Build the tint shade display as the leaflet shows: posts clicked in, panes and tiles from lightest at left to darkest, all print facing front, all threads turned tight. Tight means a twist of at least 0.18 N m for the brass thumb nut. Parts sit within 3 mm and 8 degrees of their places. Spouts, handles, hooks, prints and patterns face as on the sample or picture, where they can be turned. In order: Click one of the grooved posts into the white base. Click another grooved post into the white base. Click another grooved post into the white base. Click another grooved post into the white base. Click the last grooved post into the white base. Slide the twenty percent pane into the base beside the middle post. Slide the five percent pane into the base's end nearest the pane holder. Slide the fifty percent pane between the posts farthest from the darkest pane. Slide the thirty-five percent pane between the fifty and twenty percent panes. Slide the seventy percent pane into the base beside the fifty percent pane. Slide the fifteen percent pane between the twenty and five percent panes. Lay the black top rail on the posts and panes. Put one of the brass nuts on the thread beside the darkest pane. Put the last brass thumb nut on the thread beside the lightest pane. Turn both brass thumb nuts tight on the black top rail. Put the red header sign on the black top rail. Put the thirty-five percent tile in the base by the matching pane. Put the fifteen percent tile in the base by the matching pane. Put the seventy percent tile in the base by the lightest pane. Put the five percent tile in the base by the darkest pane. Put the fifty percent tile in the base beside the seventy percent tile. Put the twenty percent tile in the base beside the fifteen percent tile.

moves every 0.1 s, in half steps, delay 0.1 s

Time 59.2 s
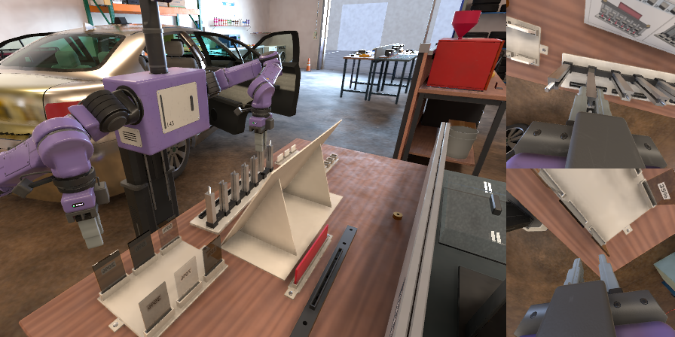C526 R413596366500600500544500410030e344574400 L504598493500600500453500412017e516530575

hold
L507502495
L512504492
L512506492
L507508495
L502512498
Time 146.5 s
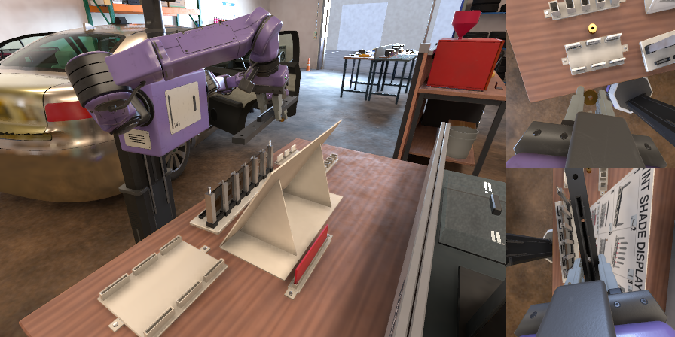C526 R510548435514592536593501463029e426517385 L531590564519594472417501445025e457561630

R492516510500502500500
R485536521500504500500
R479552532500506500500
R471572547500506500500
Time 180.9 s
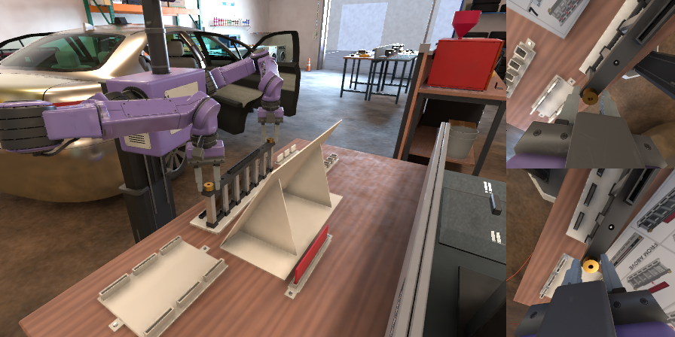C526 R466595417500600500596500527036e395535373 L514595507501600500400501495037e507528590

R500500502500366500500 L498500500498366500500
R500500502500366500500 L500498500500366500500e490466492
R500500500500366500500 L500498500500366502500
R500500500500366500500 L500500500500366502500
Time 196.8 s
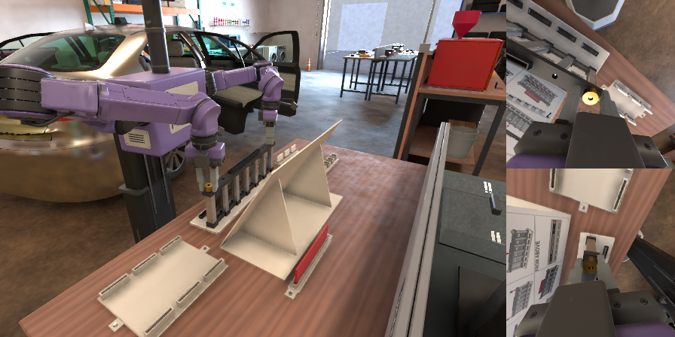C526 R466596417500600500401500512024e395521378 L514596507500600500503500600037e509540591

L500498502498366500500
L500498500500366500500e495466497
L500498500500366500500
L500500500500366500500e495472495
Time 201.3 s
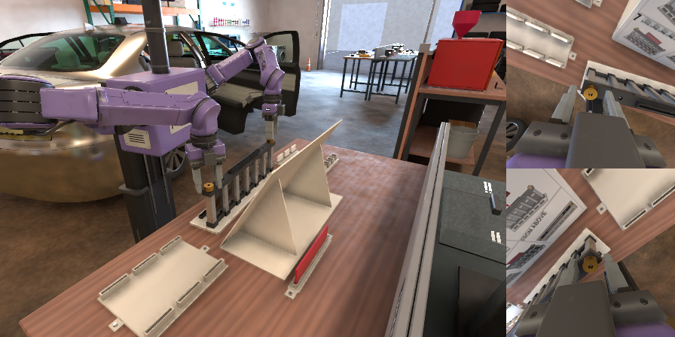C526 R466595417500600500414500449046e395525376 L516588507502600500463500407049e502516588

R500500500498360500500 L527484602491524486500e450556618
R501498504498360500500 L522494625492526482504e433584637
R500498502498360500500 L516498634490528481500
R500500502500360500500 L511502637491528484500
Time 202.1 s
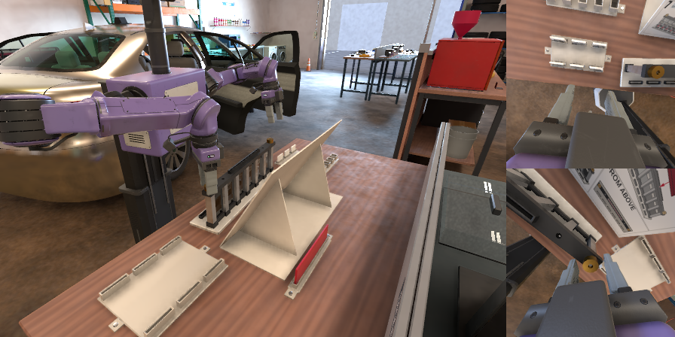C526 R466595417500600500561500421046e394533374 L522585548518597484436499423056e471554627

R500490500498404500500 L491510625490526488500
R501478496500448500500 L489510608490522488500
R501460486502482498500 L488510581493516492500
R501448467505496497500 L492508556497510493500
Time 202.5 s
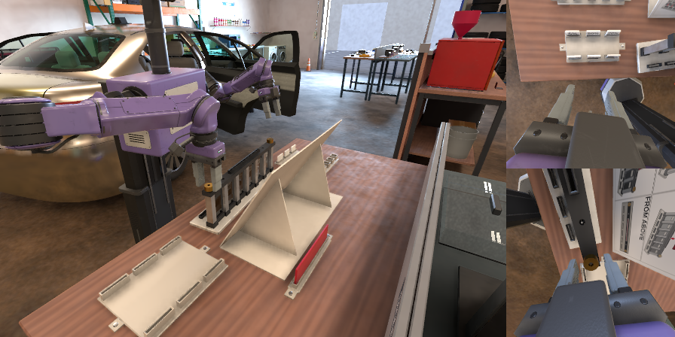C526 R466593417500600500588500453046e394534374 L521587565522594475427499431056e455572628

R502460433507502495500 L497506532
R505480401511504494500
R506500378514504493500
R508510369514504493500
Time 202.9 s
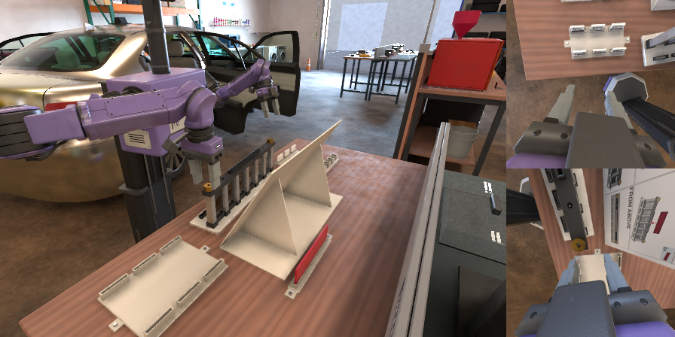C526 R467587406503600505588500452046e388538374 L520588571523594474425500434056e447578626

R510514367514504491500
R518514369514504491500
R531518376515504489500 L500500500
R548522382515504489494
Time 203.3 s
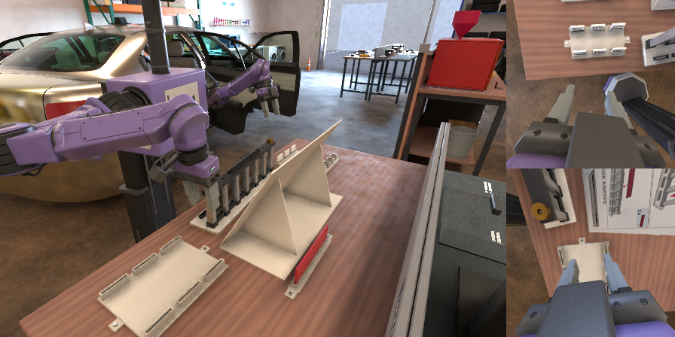C526 R470589385508599514587500451046e382547374 L520588571523594474425500434056e447578627

R570530394515504489500
R590532407515504489492
R605536422515504489500e606442494
R615538433513504488495e621458500
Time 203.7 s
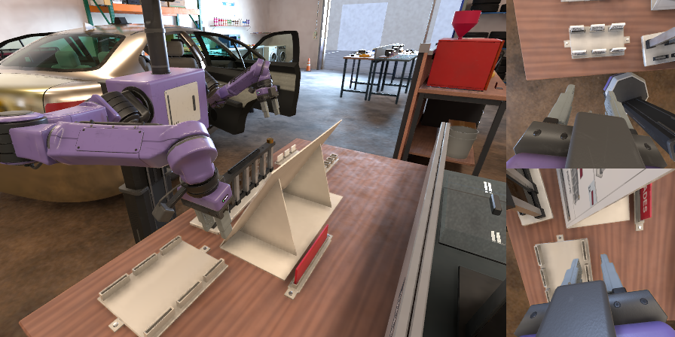C526 R481594368514596524586500449036e389541373 L520588571523594475425501434056e448578627

R621542444513504488500e634480505
R622546455513506488500
R620548475515506487500
R616548494515506487500
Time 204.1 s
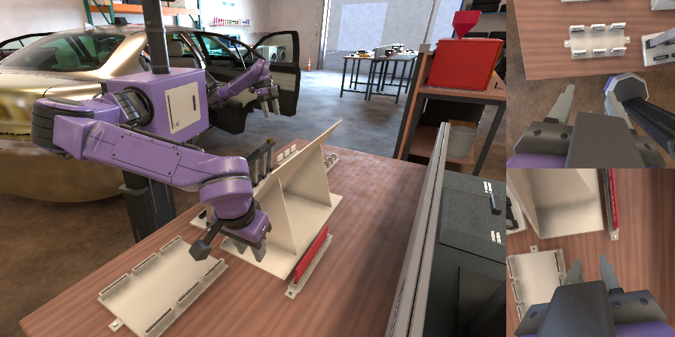C526 R502601358520592533585500447031e416536375 L520588571523594475425501434056e447578627

R607544515515504487500
R595540527513504488500
R572532528510502490500
R550522523508502493500
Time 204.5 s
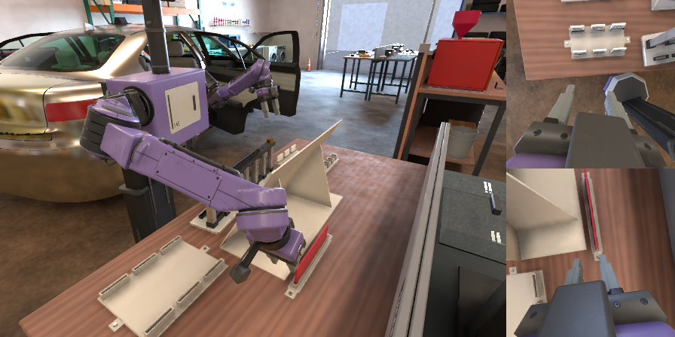C526 R516607361526588539584500446031e429540378 L520588571523594474425501434056e447578627

R528512514
R512506509
hold
hold
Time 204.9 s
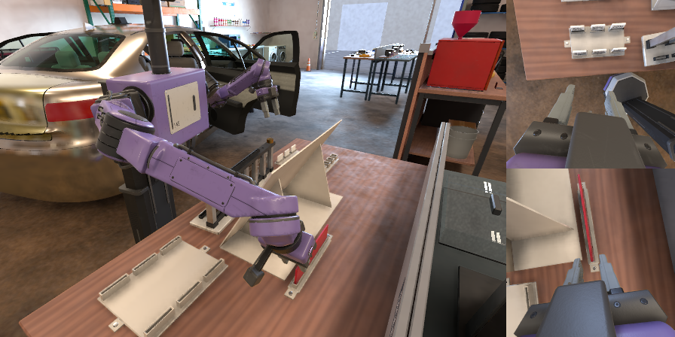C526 R521610363528587541584500445031e435543381 L520588571523594474425501434056e448578627

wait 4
R500500498
hold
hold
hold
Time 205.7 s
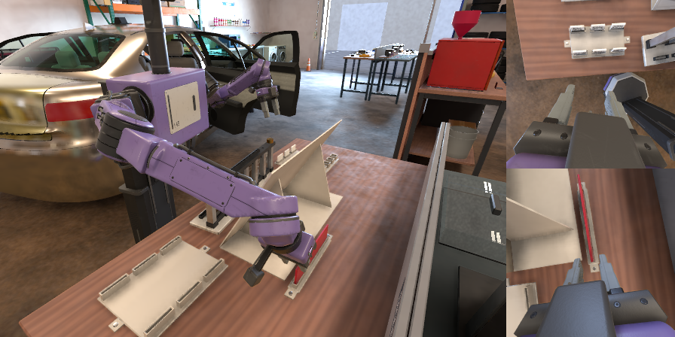C526 R521610363528587541583499445031e435544381 L520588571523594474425501434056e448578627

R505506507
R509514514
R517526526502500500500
R521536533
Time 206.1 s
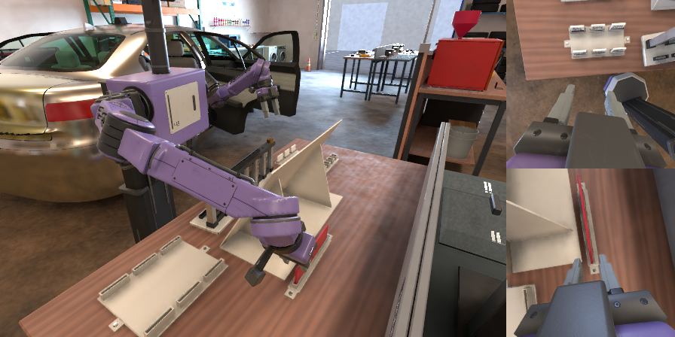C526 R522611365528587541583500445031e435544381 L520588571523594474425501434056e448578627

R523540534502502500500
R520540529
R514534519
R509528514
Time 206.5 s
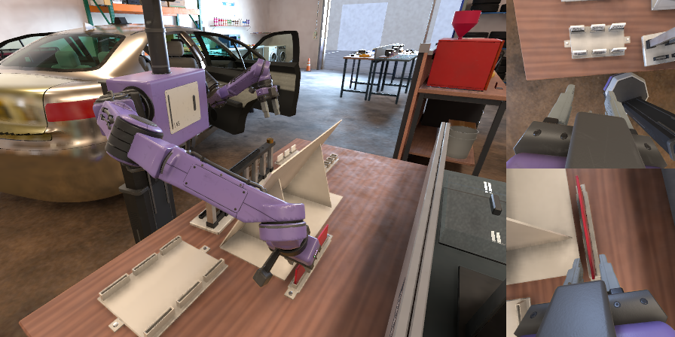C526 R526618370528586542583500444031e438547383 L520588571523594474425500434056e448578627

R505516507
hold
hold
hold
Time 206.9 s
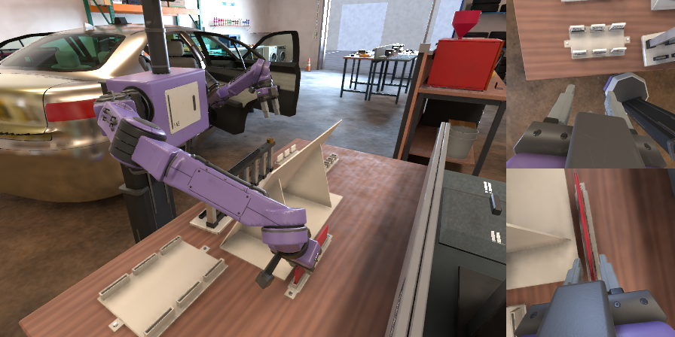C526 R526620371528586542583500444031e439548383 L520588571523594474425500434056e448578627

R500500500500500500469
hold
hold
hold
R500494500
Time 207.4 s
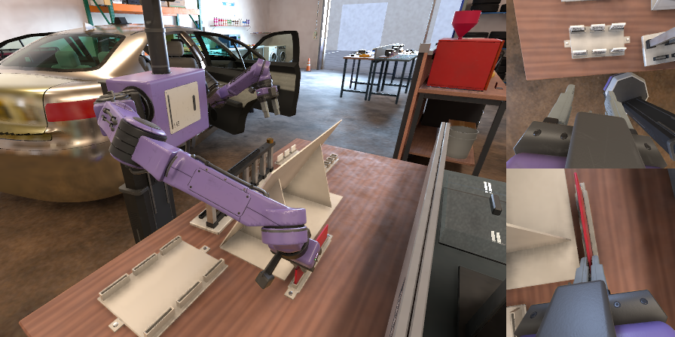C526 R526620371528586542583500444007e439548383 L520588571523594474425501434056e448578627

R500482500
R500466500
R498452500
R497434495
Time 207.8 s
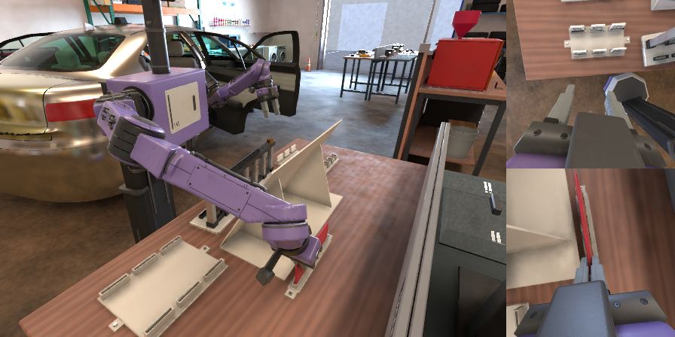C526 R527617371528587542583500444007e439546383 L520588571523594474425500434056e448578627

R492416490
R492398488
R490388488
R490380490e484458499
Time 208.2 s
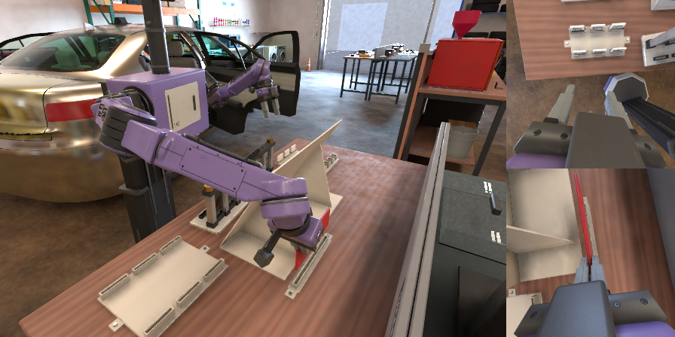C526 R525601369528587541583500444007e435538382 L520588571523594474425500434056e448578627

R491374492e487460501
R493368496
R493364503
R494360507
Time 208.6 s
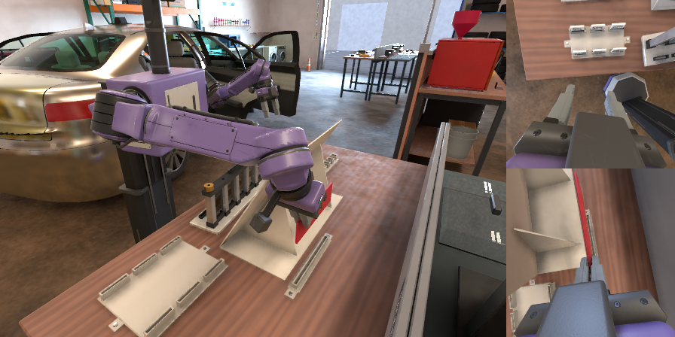C526 R524580368528587542583500444007e433531382 L520588571523594475425501434056e448578627

R494356511
R494356511
R493358513
R484368527
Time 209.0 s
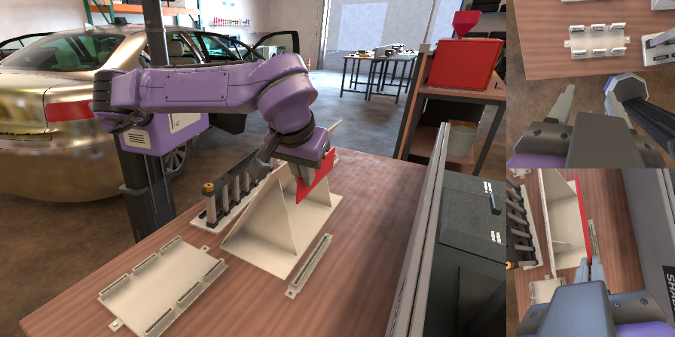C526 R523556370528587542583500444007e435523386 L520588571523594474425501434056e448578627

R472386553
R457416583e423456485
R442450606e396470471
R435482621e389488466
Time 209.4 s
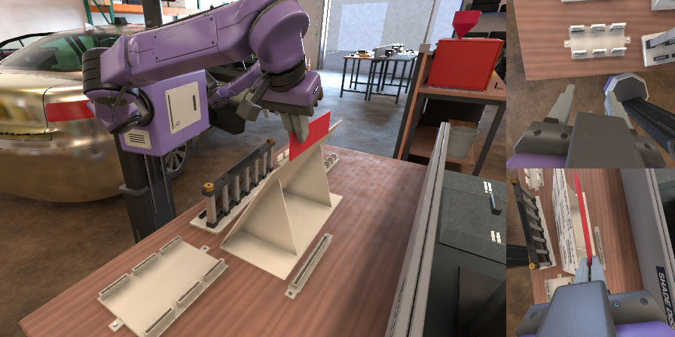C526 R519541378528587541583500444007e430516387 L520588571523594474425500434056e448578627

R434508627500498500500
R436530627502496500500
R440548624502494500500
R443560621502492500500
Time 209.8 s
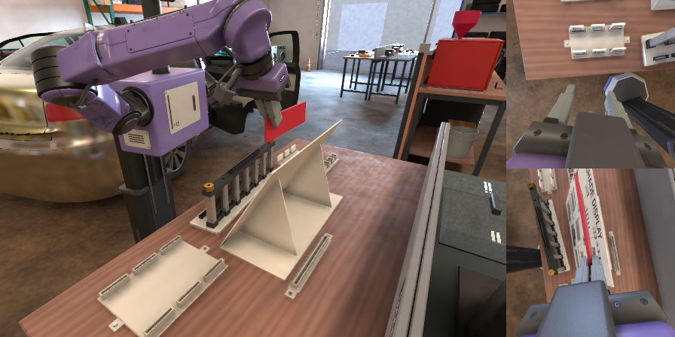C526 R507543401528587541583499445007e410516381 L520588571523594474425500434056e448578627

R444568619502492500500
R444574615500492500500
R444576615500492500500
R446576615502492500500
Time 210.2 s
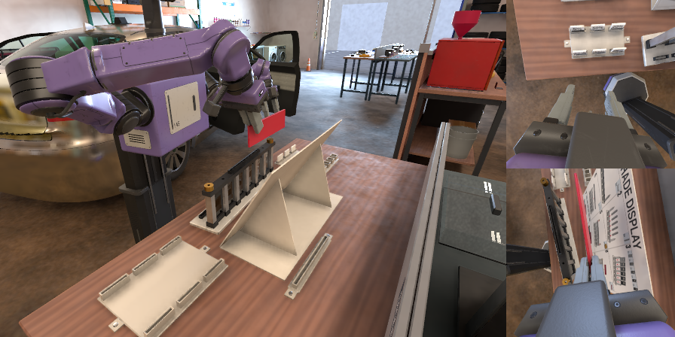C526 R497555420526587542585499448007e402520378 L520588571523594474425500434056e448578627

R446574615502492500500e484528488
R447574613504492501500e493520492
R448574609502494500500e503514497
R455574597502494500500
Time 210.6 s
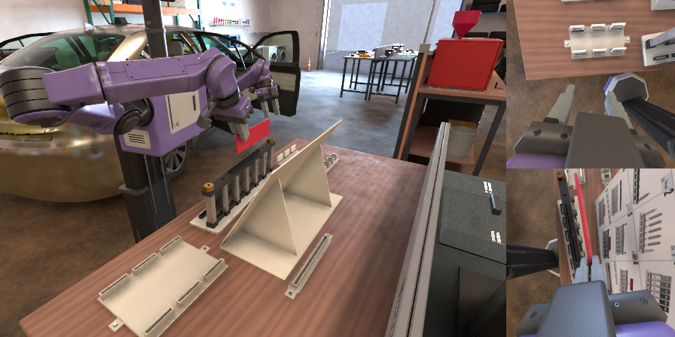C526 R489567438524587543587500452007e400523377 L520588571523594475425500434056e448578627

R463576578
R474570552
R486558528
R494540511500498500500
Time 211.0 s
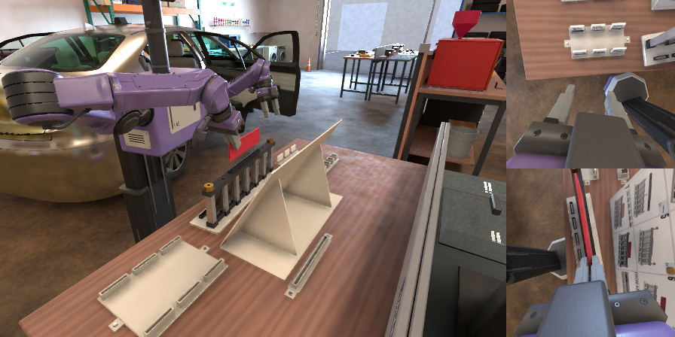C526 R484577448523587544588500453007e401523377 L520588571523594474425500434056e448578627

R497522503
hold
hold
hold
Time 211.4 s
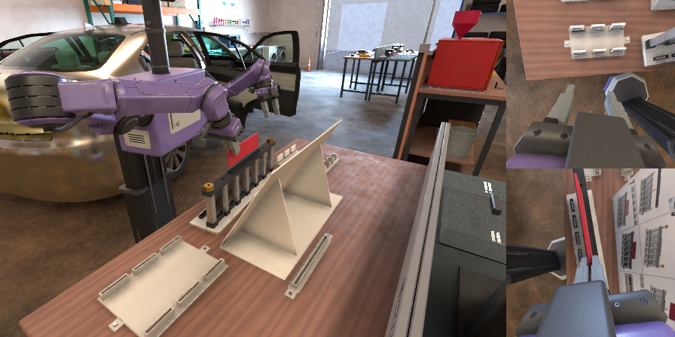C526 R483581449523587544589500454007e402524376 L520588571523594474425500434056e448578627

R500502500509500498500
R500506500515502497500
R500512502
R500514500
R500514500
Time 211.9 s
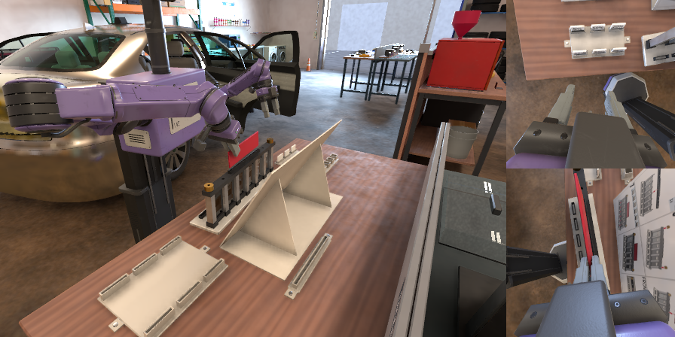C526 R483582449524584549588502453007e401527375 L520588571523594474425500434056e448578627

R500510500
R498510498
R497510495
R497512495498500502500
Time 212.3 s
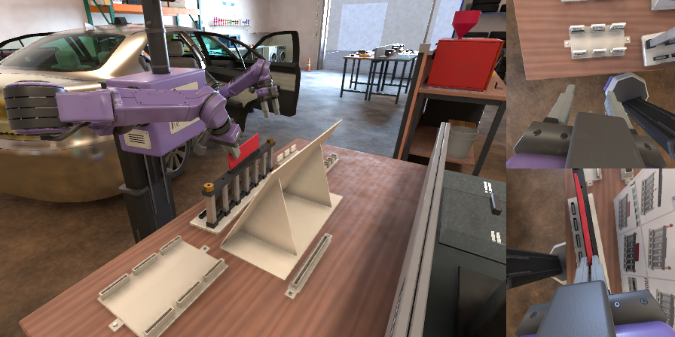C526 R483584449524584549588502453007e401528375 L520588571523594474425500434056e448578627

R498512498495500503500
R500514500493500505500
R502514500492498507500
hold
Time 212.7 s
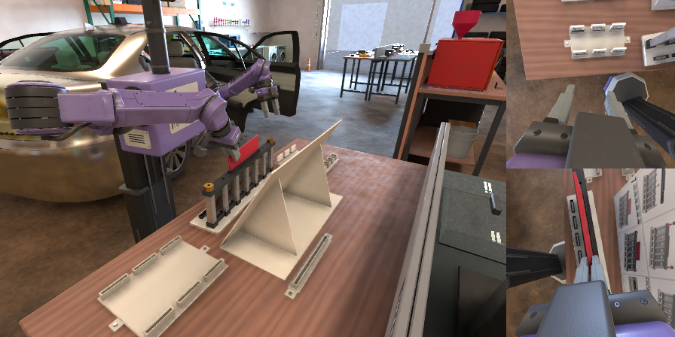C526 R483587449523585547588502453007e403527376 L520588571523594474425500434056e448578627

hold
hold
hold
R500502500500500500522
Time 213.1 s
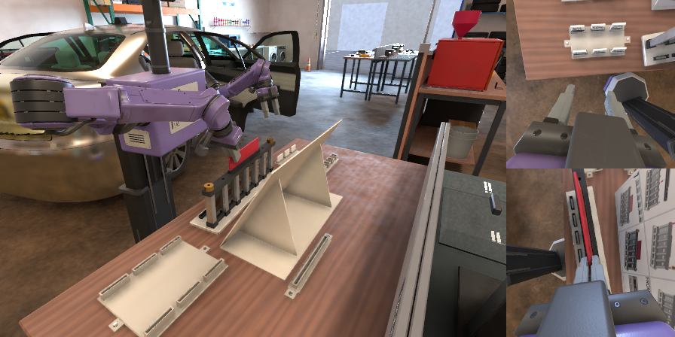C526 R483587449521586546589503454007e404526376 L520588571523594474425500434056e448578627

R500500498
R497490495
R493476492
R489456485
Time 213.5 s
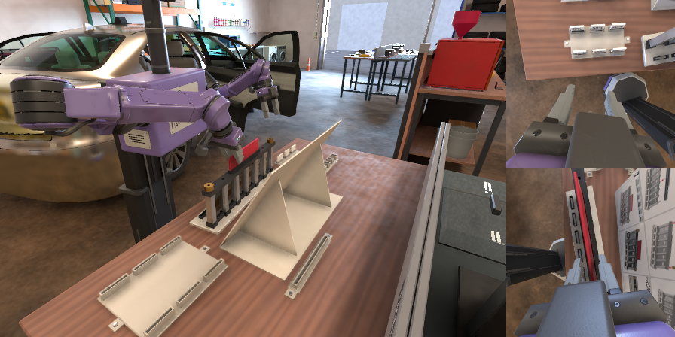C526 R483587449521586546588503454029e403526376 L520588571523594474425500434056e448578627

R486440481
R486440479
R487450483
hold
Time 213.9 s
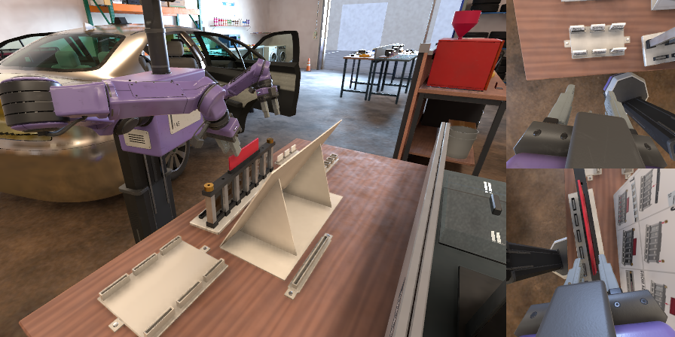C526 R481579446522586546588503453029e399526376 L520588571523594474425500434056e448578627

R497486497
hold
hold
hold
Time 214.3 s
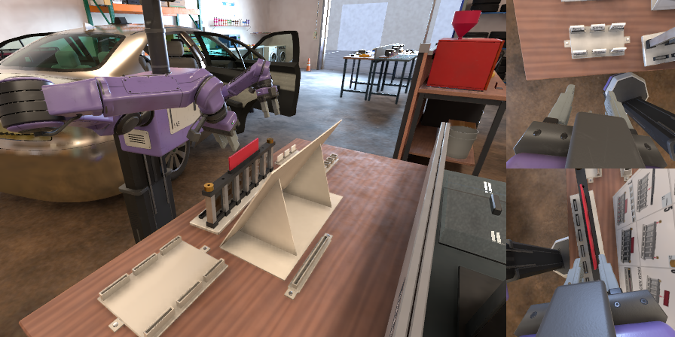C526 R480575445521586546588503453029e397526376 L520588571523594474425500434056e448578627

hold
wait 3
B497500497
B486500486
B469501470
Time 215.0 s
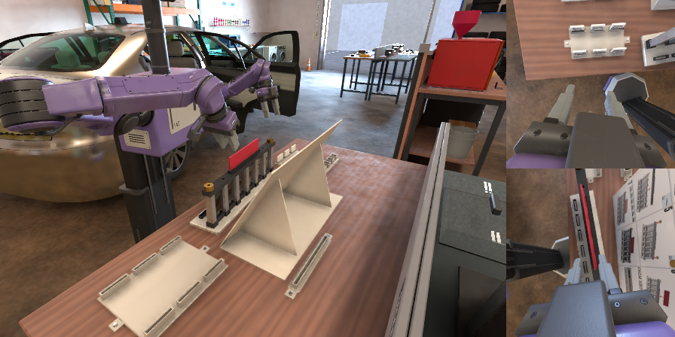C526 R480575445521586546588503453029e394526377 L520588571523594474425500434056e447578627

B454502455
R483494502 L485494501 B446503447
L489494502 B446503448
L500500500500502500500 B452502455
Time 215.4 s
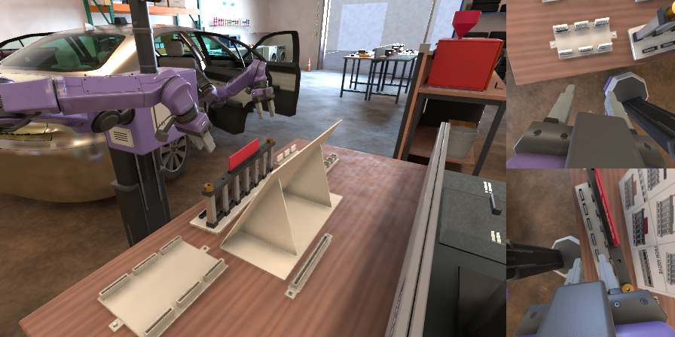C526 R453575444527586543582503442029e357526388 L509587563520594472417501444056e445578628

B465501468
B482500484
R511504498 L508504500
hold
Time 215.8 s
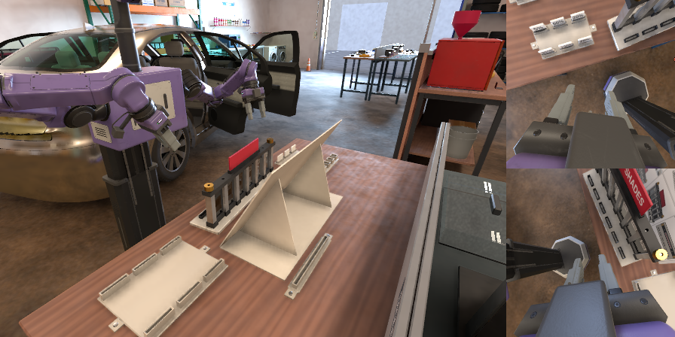C526 R436575446531586540577502436029e341527395 L502587560517594470412501452056e444578629

hold
L500500502500498500500
L495498503
hold
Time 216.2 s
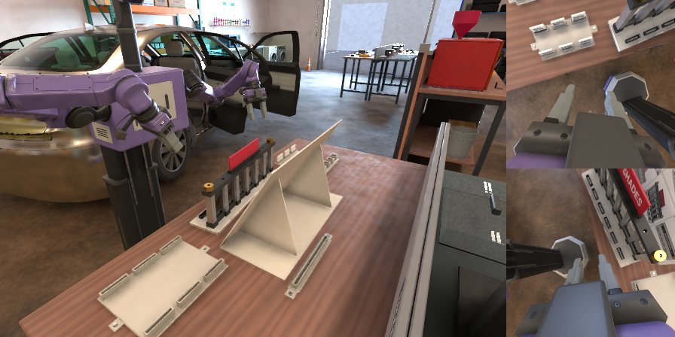C526 R438575445530586541577503436029e342526394 L503588560517594470413500451056e443578629

hold
hold
R496502489498502502500 L508506500500498500500
R484502478495504503500 L518512500500494500500
